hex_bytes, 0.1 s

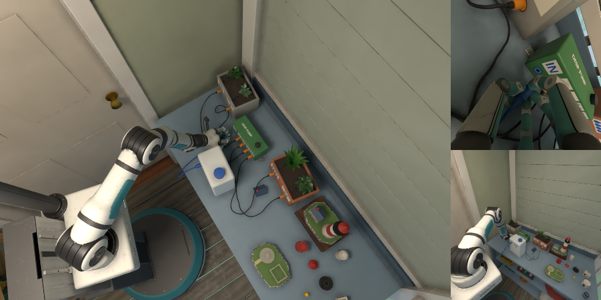R -59 1435 555, 63 68 36, 52 -3 -85, 11, tips 0 -14 146, 19 -6 144, 7 12 146, -7 11 145, -17 -6 144. Base. Camera 1474, -4 95 32, 100 4 0

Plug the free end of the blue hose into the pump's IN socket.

8077FB816800800800E71800800800800800800800800800800800800800800800800800800
